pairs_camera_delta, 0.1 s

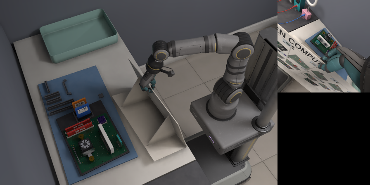R 55 -14 1381, 29 45 84, -86 52 2, 0, tips 12 34 104, 20 43 106, 5 45 105. Base. Camera 1398, -2 -58 -81

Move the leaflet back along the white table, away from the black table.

position x=-26 y=+19 z=+5 rotation rx=+2.7 ry=+4.3 rz=-3.2 thumb thumb_x=+3 thumb_y=+19 thumb_z=-8 index index_x=-2 index_y=-8 index_z=-3 middle middle_x=-1 middle_y=-9 middle_z=-5 | base forward=+0 left=+0 turn_left=+0.0
